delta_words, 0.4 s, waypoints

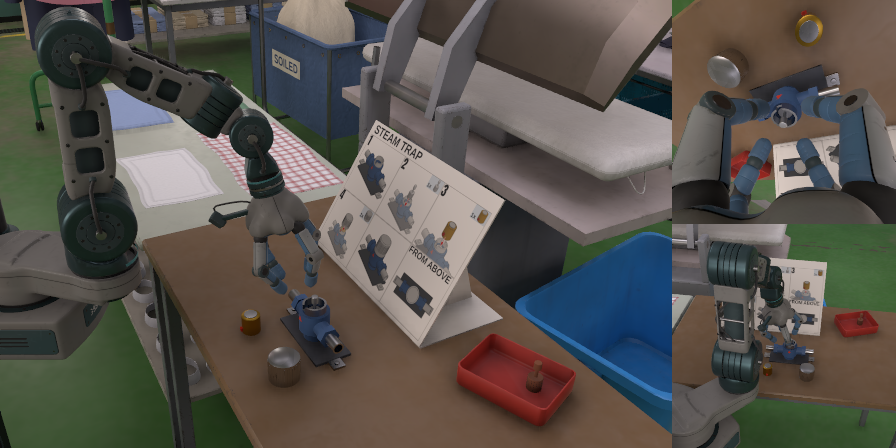R -61 666 1005, 26 96 -11, 63 -9 77, 51, tips 0 -35 157, 40 0 157, 0 35 157, -35 0 157. Base. Camera 799, 1 49 87, 100 -2 0

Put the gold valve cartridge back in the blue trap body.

R left 72 down 15 away 10 tipaway 1 ccw 16 tipleft 12 open 1t500500500i496500500m500500500r500500500 B500500500
